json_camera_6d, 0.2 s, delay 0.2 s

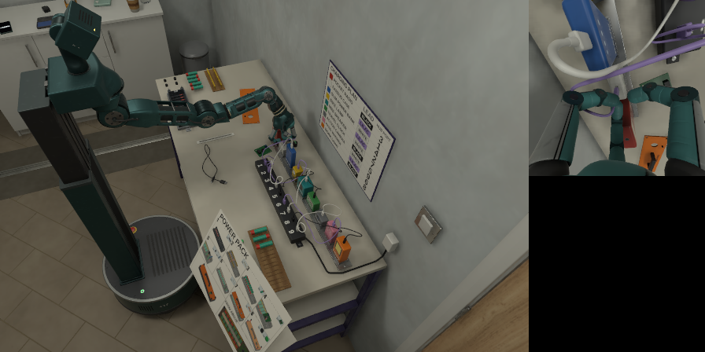R 87 -162 1704, 6 65 76, -90 -29 32, 11, tips 0 -5 139, 22 13 134, -9 5 142. Base. Camera 1298, 1 -64 -77
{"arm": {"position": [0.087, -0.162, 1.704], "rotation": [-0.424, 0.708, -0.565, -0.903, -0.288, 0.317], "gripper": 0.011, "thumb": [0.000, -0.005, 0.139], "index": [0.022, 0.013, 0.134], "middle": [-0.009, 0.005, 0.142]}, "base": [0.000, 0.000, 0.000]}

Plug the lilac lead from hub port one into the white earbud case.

{"arm": {"position": [0.087, -0.163, 1.702], "rotation": [-0.426, 0.703, -0.570, -0.903, -0.293, 0.313], "gripper": 0.000, "thumb": [0.000, 0.003, 0.134], "index": [0.023, 0.013, 0.134], "middle": [0.004, -0.003, 0.132]}, "base": [0.000, 0.000, 0.000]}
